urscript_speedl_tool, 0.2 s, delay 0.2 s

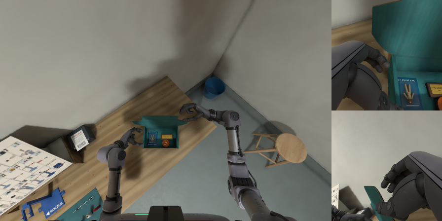R 93 587 196, -91 20 -38, -42 -43 80, 26, tips 15 26 125, 22 67 125, 5 67 125, -11 40 66, -27 38 60. L -162 761 110, 67 74 -1, 23 -22 -95, 76, tips 15 -1 125, 25 -92 126, 5 -92 125, -11 -40 66, -27 -38 59. Base. Head 0 69. Camera 851, 0 93 36, 100 0 0

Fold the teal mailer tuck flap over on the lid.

speedl(in_tool([0.000, 0.019, 0.041, 0.00, 0.00, 0.00]), a=5) # right
rq_move(188) # right
set_thumb([0.001, 0.010, 0.000]) # right
set_index([0.000, 0.005, 0.005]) # right
set_middle([0.000, 0.005, 0.005]) # right
set_ring([0.000, 0.000, 0.000]) # right
set_little([0.000, 0.000, 0.000]) # right
speedl(in_tool([-0.005, -0.002, 0.029, 0.00, 0.00, 0.00]), a=5) # left
rq_move(53) # left
set_thumb([0.000, 0.000, 0.000]) # left
set_index([0.000, 0.000, 0.000]) # left
set_middle([0.000, 0.000, 0.000]) # left
set_ring([0.000, 0.000, 0.000]) # left
set_little([0.000, 0.000, 0.000]) # left
set_base([0.000, 0.000, 0.00])
set_head([0.00, 0.00])
